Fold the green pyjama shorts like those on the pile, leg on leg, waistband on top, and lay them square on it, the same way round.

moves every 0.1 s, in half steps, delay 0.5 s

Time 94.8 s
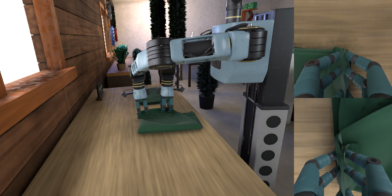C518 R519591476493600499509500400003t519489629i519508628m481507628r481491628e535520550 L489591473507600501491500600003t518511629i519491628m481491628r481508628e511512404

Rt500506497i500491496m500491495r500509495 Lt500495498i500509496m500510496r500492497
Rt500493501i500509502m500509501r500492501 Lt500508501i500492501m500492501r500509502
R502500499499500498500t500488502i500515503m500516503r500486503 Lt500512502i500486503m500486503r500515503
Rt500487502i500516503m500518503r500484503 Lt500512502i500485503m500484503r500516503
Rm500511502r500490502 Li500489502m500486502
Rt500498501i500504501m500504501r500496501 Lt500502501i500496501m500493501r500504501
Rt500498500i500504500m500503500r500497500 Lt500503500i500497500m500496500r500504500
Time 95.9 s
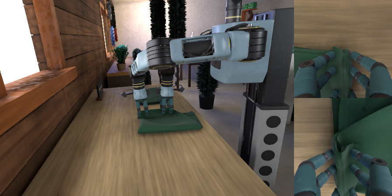C518 R519591476493600499509500400031t519476631i519523631m481523631r481477631e535520550 L489591473507600500490500600030t518524631i519477631m481477631r481523631e511512404

R502490499t500496500r500495500 L502490499t500504500i500496500m500495500r500505500
R502490499t500495500i500506500m500505500r500494500 L502490499t500505500i500495500m500495500r500505500
R502490499t500495500i500505500m500505500r500495500 L502490499t500505500i500495500m500495500r500505500
R502492499t500495500i500505500m500506500r500495500 L502492499t500505500i500494500m500495500r500505500
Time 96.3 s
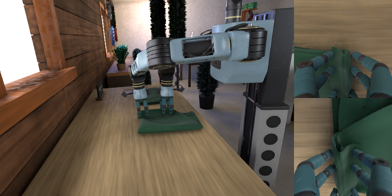C518 R519591476493600499509500400037t519473631i519526631m481526631r481474631e535519550 L489591473507600500490500600037t518527631i519474631m481473631r481526631e511512404

R502494499t500495500i500505500m500506500r500495500 L502492499t500505500i500494500m500494500r500506500
R502494499t500495500i500506500m500506500r500494500 Lt500505500i500494500m500494500r500506500
Rt500495500i500506500m500505500r500494500 Lt500505500i500495500m500494500r500506500
hold
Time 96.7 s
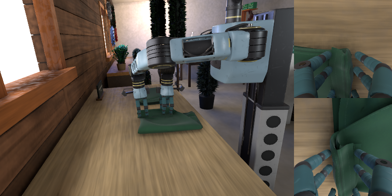C518 R519590476493600499509500400048t519468631i519532631m481532631r481468631e535519550 L489590473507600500490500600047t518532631i519469631m481468631r481532631e511511404

hold
Rt500496500i500504500m500504500r500496500 Lt500504500i500495500m500496500r500504500
Rm500504500
hold
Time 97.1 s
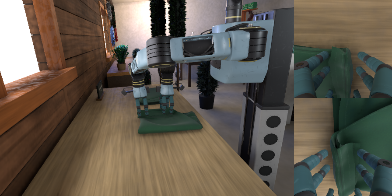C518 R519589476493600499509500400060t519462631i519538631m481538631r481462631e535519550 L489589473507600500490500600060t518538631i519462631m481462631r481538631e511511404

hold
Rt500497500i500504500m500504500r500496500 Lt500503500i500496500m500496500r500504500
hold
hold
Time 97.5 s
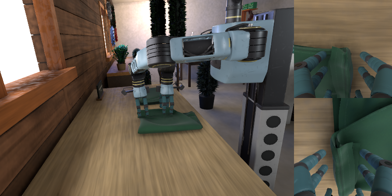C518 R519588476493600499509500400070t519457631i519543631m481542631r481457631e535518551 L489589473507600500490500600069t518543631i519457632m481457631r481543631e511511404

hold
Rt500496500i500504500m500504500r500496500 Lt500504500i500497500m500496500r500504500
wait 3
Rt500497500i500504500m500504500r500496500 Lt500503500i500496500m500496500r500504500
hold
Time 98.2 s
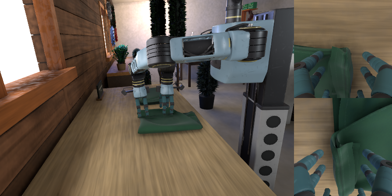C518 R519588476493600499509500400079t519452631i519548631m481547631r481452631e535518551 L489589473507600500490500600079t518547631i519452632m481452631r481547631e511511404

hold
hold
Li500499499
hold
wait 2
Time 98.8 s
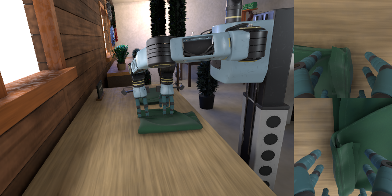C518 R519588476493600499509500400090t519447631i519553631m481553631r481447631e535518551 L489589473507600500490500600089t518553631i519447632m481447632r481553631e511511404

hold
hold
hold
hold
L503498496
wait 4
R502502499 L502502499
R501506497 L503506496
R503512496 L502512495
